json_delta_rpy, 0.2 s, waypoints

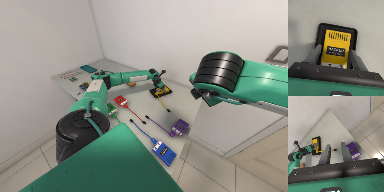R 486 130 325, 68 14 -72, -22 -89 -39, 28. L 712 483 35, 51 -14 -85, -28 -96 -1, 78. Camera 112 66 575, 50 56 -66, 75 -67 0

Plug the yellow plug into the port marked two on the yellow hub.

{"right": {"position": {"x": -0.4, "y": -0.2, "z": 0.3}, "rotation": {"roll": 0.0, "pitch": -0.1, "yaw": 0.0}}, "left": {"position": {"x": -18.9, "y": 2.7, "z": 30.5}, "rotation": {"roll": -0.1, "pitch": 0.1, "yaw": -0.1}, "grip": 1.00}}
